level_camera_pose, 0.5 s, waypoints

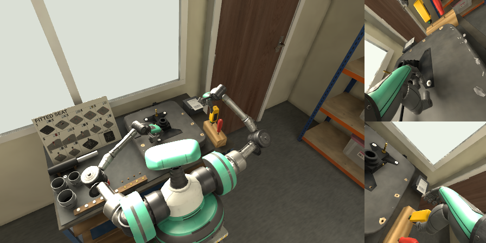R 175 900 1026, 13 99 5, -39 0 92, 62, tips 15 9 124, 21 85 126, 4 86 125, -12 86 122, -28 87 110. L -141 1061 905, -3 100 7, -65 3 -76, 10, tips 18 -29 107, 18 -65 108, 6 -44 73, -10 -40 65, -22 -40 58. Base. Camera 1914, 1 71 71, 100 -2 0
R544725506513599505461500592062t500500500i500500500m500500500r500500500l500500500 L465765476497600507435503424010t500500500i500500500m500500500r500500500l500500500 B500500500

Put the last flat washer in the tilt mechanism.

Rl499502499 L437759465483598502430490429010r500500501l500501501
